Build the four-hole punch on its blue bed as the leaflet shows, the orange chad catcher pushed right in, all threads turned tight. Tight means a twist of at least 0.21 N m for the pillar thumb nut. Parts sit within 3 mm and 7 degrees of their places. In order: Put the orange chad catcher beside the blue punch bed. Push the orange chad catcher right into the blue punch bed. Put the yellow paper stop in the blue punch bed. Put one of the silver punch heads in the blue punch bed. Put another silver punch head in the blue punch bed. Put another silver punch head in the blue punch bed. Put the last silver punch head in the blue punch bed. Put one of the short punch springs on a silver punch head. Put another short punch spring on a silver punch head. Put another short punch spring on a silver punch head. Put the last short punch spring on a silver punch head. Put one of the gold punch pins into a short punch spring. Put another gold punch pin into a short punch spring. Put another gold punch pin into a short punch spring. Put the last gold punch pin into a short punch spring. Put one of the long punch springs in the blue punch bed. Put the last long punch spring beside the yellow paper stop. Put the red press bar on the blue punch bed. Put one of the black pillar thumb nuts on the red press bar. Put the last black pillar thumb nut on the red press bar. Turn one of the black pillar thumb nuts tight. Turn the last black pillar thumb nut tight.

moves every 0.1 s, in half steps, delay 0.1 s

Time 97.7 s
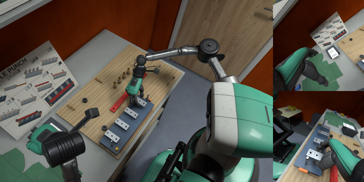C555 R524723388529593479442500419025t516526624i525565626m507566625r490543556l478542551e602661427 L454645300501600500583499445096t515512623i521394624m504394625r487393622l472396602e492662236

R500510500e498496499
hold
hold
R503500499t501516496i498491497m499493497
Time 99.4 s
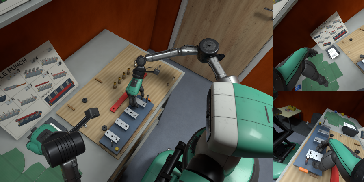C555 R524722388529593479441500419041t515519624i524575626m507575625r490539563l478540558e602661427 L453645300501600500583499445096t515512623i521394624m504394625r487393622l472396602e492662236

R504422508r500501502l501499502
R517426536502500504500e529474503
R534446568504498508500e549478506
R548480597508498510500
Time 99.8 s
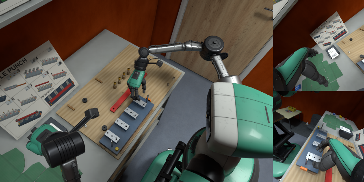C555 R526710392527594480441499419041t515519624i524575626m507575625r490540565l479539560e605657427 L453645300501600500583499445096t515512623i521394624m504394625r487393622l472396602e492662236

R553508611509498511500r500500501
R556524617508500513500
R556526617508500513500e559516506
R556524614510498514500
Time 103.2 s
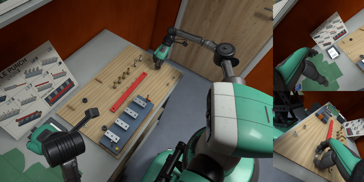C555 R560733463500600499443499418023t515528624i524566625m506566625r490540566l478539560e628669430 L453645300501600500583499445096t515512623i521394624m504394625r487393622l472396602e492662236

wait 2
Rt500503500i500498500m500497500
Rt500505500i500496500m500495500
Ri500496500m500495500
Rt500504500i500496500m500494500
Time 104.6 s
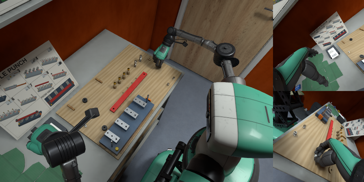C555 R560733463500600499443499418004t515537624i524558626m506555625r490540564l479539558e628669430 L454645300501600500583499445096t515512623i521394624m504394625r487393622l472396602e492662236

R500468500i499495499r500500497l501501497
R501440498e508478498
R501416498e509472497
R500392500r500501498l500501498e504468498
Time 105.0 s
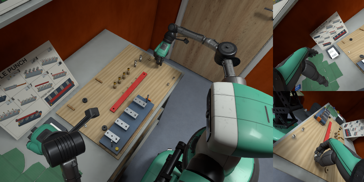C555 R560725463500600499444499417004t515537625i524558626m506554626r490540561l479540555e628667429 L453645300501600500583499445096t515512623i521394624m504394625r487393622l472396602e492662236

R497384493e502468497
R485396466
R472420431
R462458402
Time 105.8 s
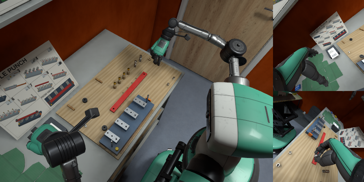C555 R547701434501600500444500417004t515537625i524558626m506554626r490541559l479541553e635660428 L454645300501600500583499444096t515512623i521394624m504394625r487393622l472396602e492662236

R450508380e487494501
R449508379e477490502
R449508379e467488502
R450506380e458482501
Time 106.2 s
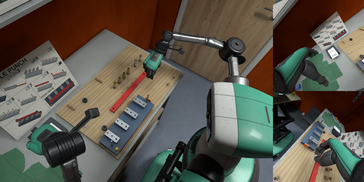C555 R538702413501600500443500417004t515537625i524558626m506554626r490541559l479541553e632658428 L454645300501600500583499445096t515512623i521394624m504394625r487393622l472396602e492662236

R450506380e448478499
R452506378e437478496
R450508380e432476493
R449512382e426474489
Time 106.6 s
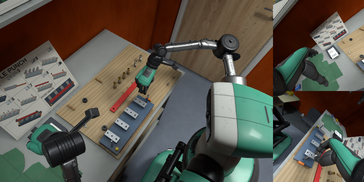C555 R527703386501600500444500417004t515537625i524558626m506554626r490541559l479541553e618653428 L454645300501600500583499445096t515512623i521394624m504394625r487393622l472396602e492662237

R452520388e425478486
R464542413e434494487
R477562444e452508492
R488560475e471516497
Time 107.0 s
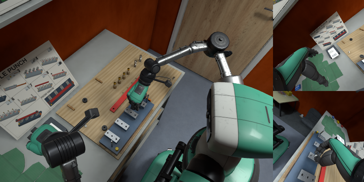C555 R520709370501600500444500417004t515537625i524558626m506554626r490541559l479541553e607650425 L453645299501600500583499445096t515512623i521394624m504394625r487393622l472396602e492662236

R496542492e486514500
R500520500e497506501
R501508498
hold
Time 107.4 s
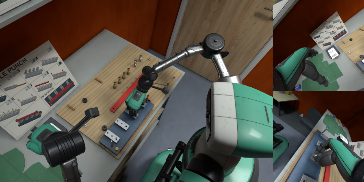C555 R519717368500600499443500418004t515537625i524558626m506554626r490541559l479541553e603652425 L454645300501600500583499444096t515512623i521394624m504394625r487393622l472396602e492662237

hold
hold
R499504502496500492500
R498508503490500486500
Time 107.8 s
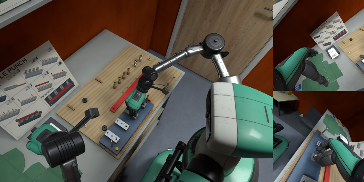C555 R519717367501600499443500418004t515537625i524558626m506554626r490541559l479541553e603652425 L453645300501600500583499445096t515512623i521394624m504394625r487393622l472396602e492662237

R498512503488500482500
R498512503490500483500
R499510502
R498506499
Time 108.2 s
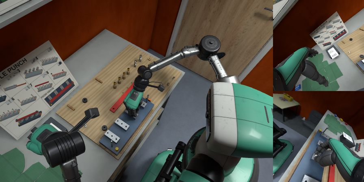C555 R518719368512599492443500418004t515537625i524558626m506554626r490541559l479541553e600655425 L453645300501600500583499445096t515512623i521394624m504394625r487393622l472396602e492662237

R496504499
R492502502
R495500504501500503500
R501500506503500507500
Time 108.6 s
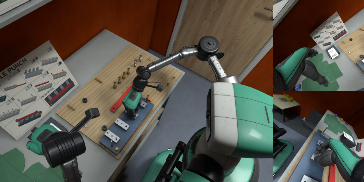C555 R517720368512599492443500418004t515537625i524558626m506554626r490541559l479541553e599656425 L454645300501600500583499445096t515512623i521394624m504394625r487393622l472396602e492662237

R506500502507500512500t500506498
R505500496512500515500
R506502494512500515500e514480500
R505502496508500513500
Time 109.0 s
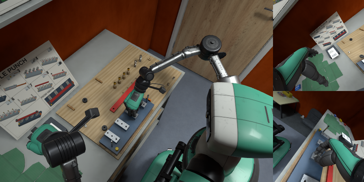C555 R518720368503600498443500418004t515537624i524557626m506553626r490541559l479541553e602654425 L454645300501600500583499445096t515512623i521394624m504394625r487393622l472396602e492662237

R504502498504500508500
hold
R500500500
hold
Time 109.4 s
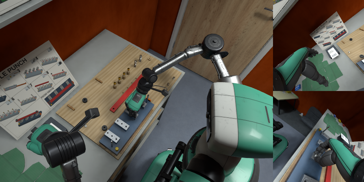C555 R518720368499600500443500418004t515536625i524557626m506553626r490541559l479541553e603653425 L454645300501600500583499445096t515512623i521394624m504394625r487393622l472396602e492662236

hold
hold
Rt500504499i500497499m500499499
Rt500501500i500499500m500499500
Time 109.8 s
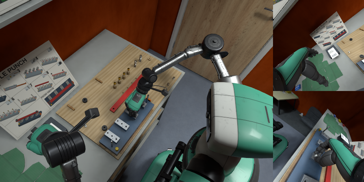C555 R518720368499600500443500418004t515536625i524557626m506553626r490541559l479541553e603653425 L454645300501600500583499445096t515512623i521394624m504394625r487393622l472396602e492662236

Rt500499500i500501500m500501500
Rt500499500i499502500m500502500
Rt500498500i500503500m500503500
Rt500497500i500503500m500503500
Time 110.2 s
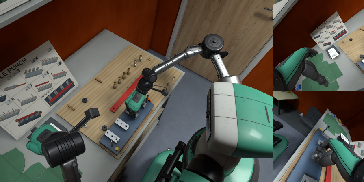C555 R518720368499600500443500418008t515534625i523560626m506555626r490541559l479541553e603653425 L453645300501600500583499445096t515512623i521394624m504394625r487393622l472396602e492662236

Rt500493500i500506500m500510500r500500502l500500502
Ri500506500m500510500r500498503l500499504
Rr500498503
Rr500499503l500498503
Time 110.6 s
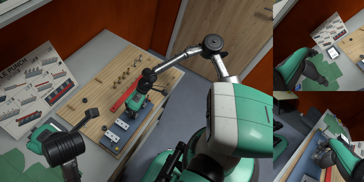C555 R518720368499600500443500418022t515528625i524566626m506565626r491540562l479540556e603653425 L454645300501600500583499445096t515512623i521394624m504394625r487393622l472396602e492662236

Ri500500499l500499502
Rm500500499r500500502
R500494500l500500501
R500482500r499501501
R502460501r499501501
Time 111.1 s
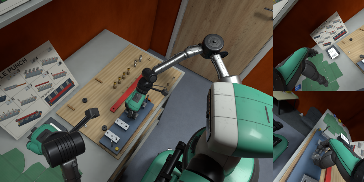C555 R518719368499600500443500417023t515527625i524566625m506566625r490540565l478539559e603653425 L453645300501600500583499445096t515512623i521394624m504394625r487393622l472396602e492662236

R502434501
R511420509500504500500r500500501e526472498
R532424536500510500500e557478505
R554444563500518500500e589494511
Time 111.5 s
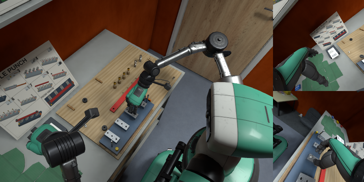C555 R521705371499600500441500419024t515527625i524566625m506566625r490540566l478539559e609648425 L453645300501600500583499445096t515512623i521394624m504394625r487393622l472396602e492662236

R570474586498526499500e613520515
R580496597498530499500e623538510
R583508602501532498500e627548501
R585510600501530498500
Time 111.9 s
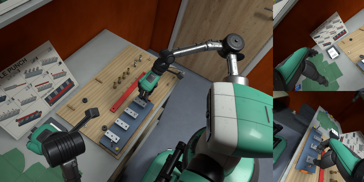C555 R536702389499600500426499432024t515527625i524566625m506566625r490540566l478539559e633655427 L454645300501600500583499444096t515512623i521394624m504394625r487393622l472396602e492662236

R585510600501530498500
R583508602499530497500
R585508603499532497500
R585508603501532498500
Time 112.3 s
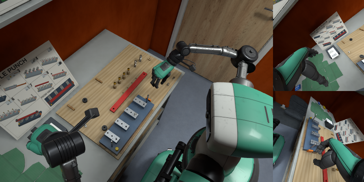C555 R553704408499600499414499449024t515527625i524566625m506566625r490540566l478539559e655669422 L454645300501600500583499445096t515512623i521394624m504394625r487393622l472396602e492662237

R585510603501532498500
R585510603501530498500e556554456
R585510603499530497500e548550457
R578522596501528498500e538542461
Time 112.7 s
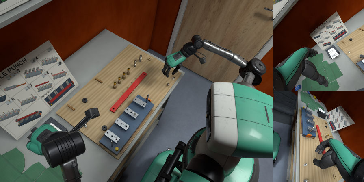C555 R568705426499600499406498466024t515527625i524566625m506566625r490540566l478539559e666678414 L454645300501600500583499444096t515512623i521394624m504394625r487393622l472396602e492662237

R565554580501524498500e534530463
R544584556501518498500e526526469
R522596529e517518478
R506586509e509510487
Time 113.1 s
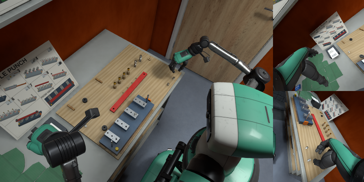C555 R580717440499600499402499481024t515527625i524566625m506566625r490540566l478539559e673685407 L454645300501600500583499445096t515512623i521394624m504394625r487393622l472396602e492662236

R503564499
R501536498
R500516500
hold
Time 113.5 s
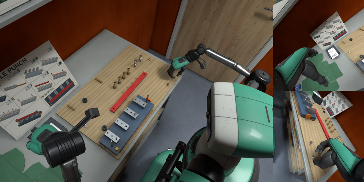C555 R580729440499600499402499481024t515527625i524566625m506566625r490540566l478539559e674686405 L454645300501600500583499445096t515512623i521394624m504394625r487393622l472396602e492662236

R500500500
hold
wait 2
R500508500
R500516500
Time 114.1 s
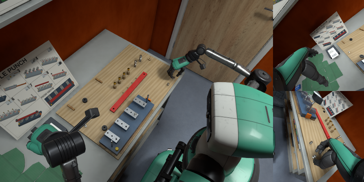C555 R580729440499600499402499481024t515527625i524566625m506566625r490540566l478539559e674686405 L454645300501600500583499445096t515512623i521394624m504394625r487393622l472396602e492662236

R500520500
R500518500
R500512500
hold
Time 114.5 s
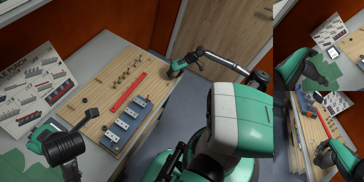C555 R580733440499600499402499481024t515527625i524566625m506566625r490540566l478539559e674686404 L454645300501600500583499445096t515512623i521394624m504394625r487393622l472396602e492662236

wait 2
Rt500506499i500496500m500496500
hold
Ri500496500m500496500
Rt500503500i500496500m500496500
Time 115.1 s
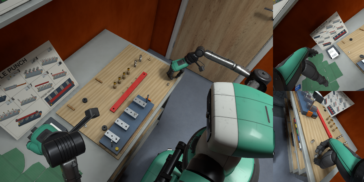C555 R580733440499600499402499481016t515532624i524563625m506563625r490540566l478539559e674686404 L454645300501600500583499445096t515512623i521394624m504394625r487393622l472396602e492662236

Rt500503500i500496500m500496500
Ri500496500m500496500
Rt500503500i500496500m500496500
Rt500503500i500495500m500496500
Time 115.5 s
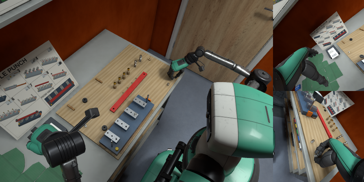C555 R580733440499600499402499481008t515535624i524559625m506558625r490540566l478539559e674686404 L454645300501600500583499445096t515512623i521394624m504394625r487393622l472396602e492662236

Rt500499500i500501500m500495500
Ri500501500m500498500
Rt500505499i499497499r500500499
Rt500507498r500500497l501501498
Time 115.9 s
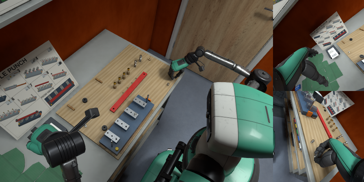C555 R580733440499600499402499481007t515534624i524558626m506554626r490540566l478539559e674686404 L454645300501600500583499445096t515512623i521394624m504394625r487393622l472396602e492662236

R500492500t500506499m500500499
R500480500m500499499r500500497l501500497
R496462495t501504499r500501498l500500498
R490446486r500501498e494502506
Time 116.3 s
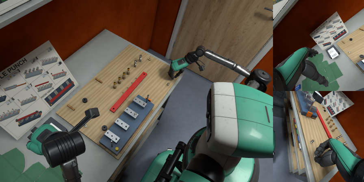C555 R580731440499600499402499481005t514536624i524557626m506555625r490540563l479539556e674686405 L454645300501600500583499445096t515512623i521394624m504394625r487393622l472396602e492662236

R472440467501500498500
R451442443
R433448421
R423454410
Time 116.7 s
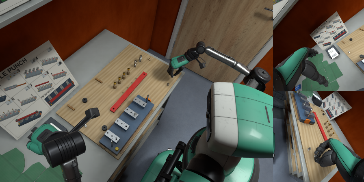C555 R575721434500600500402500481005t515536624i524557626m506555625r490541561l478540556e673684407 L454645300501600500583499445096t515512623i521394624m504394625r487393622l472396602e492662236

R420458408
R418460407t501505499i499496499m500498499r500501499l500501499
R418458407r500501498
R418458404l500501498
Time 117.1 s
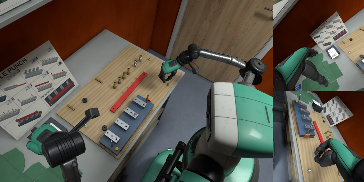C555 R556711414501600500402501481005t515536624i524557626m506555625r490541561l478540555e660673418 L454645300501600500583499445096t515512623i521394624m504394625r487393622l472396602e492662236

R419458405
R419460405r500500499e406422533
R421472409e402418524
R424496415499502502500e402426514
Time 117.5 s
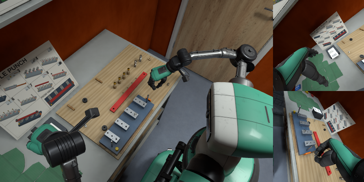C555 R540703395501600500402501481005t515536624i524557626m506555625r490542559l478541554e641657426 L454645300501600500583499445096t515512623i521394624m504394625r487393622l472396602e492662237

R442532435
R470566466
R491574492
R502558501
